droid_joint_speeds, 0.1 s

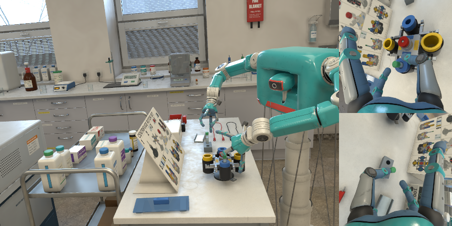R joints 19 75 -45 127 58 -30 96, 397 -247 127, 48 57 -67, 76 -64 0, 31, tips 0 -22 123, 90 0 114, 0 22 123, -92 0 112. L joints 58 62 -75 96 -60 28 -142, 509 174 149, 27 -73 -62, -94 -34 0, 36, tips 0 26 123, 92 0 112, 0 -24 123, -92 0 112. Torso joints 561. Base. Camera 1091 1239 679, -30 -91 -28, -94 33 -8

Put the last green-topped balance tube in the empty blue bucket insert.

[0.00, 0.00, 0.00, 0.00, 0.00, 0.00, 0.00, 0.75, 0.000, 0.000, 0.000, 0.000, 0.000, 0.000, 0.000, 0.000, 0.000, 0.000, 0.000, 0.000, -0.11, 0.59, 0.05, 0.68, -0.04, -0.09, 0.13, 0.52, 0.000, 0.000, 0.000, 0.000, 0.000, 0.000, 0.000, 0.000, 0.000, 0.000, 0.000, 0.000, 0.000, 0.000, 0.000, 0.00]
